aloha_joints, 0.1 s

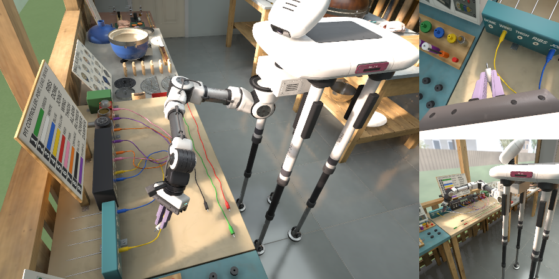R joints 12 105 -92 97 81 -67 53, 744 386 113, 39 30 -87, 60 -80 0, 11. Torso joints 602. Base. Camera 766 849 882, -25 -70 -67, -96 29 5
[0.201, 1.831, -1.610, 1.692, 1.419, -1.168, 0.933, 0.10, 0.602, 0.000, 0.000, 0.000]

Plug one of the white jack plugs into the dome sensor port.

[0.128, 1.830, -1.639, 1.589, 1.387, -1.216, 1.054, 0.00, 0.602, 0.000, 0.000, 0.000]
